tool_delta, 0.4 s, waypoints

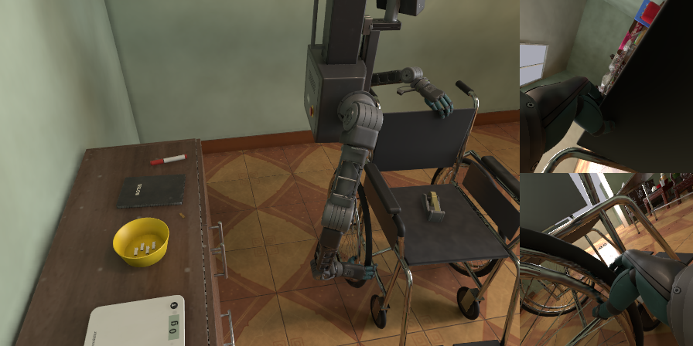R 441 1268 996, 65 36 67, 74 -13 -66, 66, tips 15 4 124, 21 92 126, 4 78 126, -13 88 121. L 764 762 1368, 54 77 -35, -9 47 88, 15, tips 15 -28 124, 21 -56 126, 4 -61 126, -13 -67 121. Base. Camera 1609, -1 62 79, 100 1 0

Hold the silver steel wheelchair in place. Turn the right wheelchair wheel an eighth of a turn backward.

R500499500500500500475t502540493i500478499m500489496r501493500 L500501500500500500485t504469488i499518492m500510496r500503499 B500500500
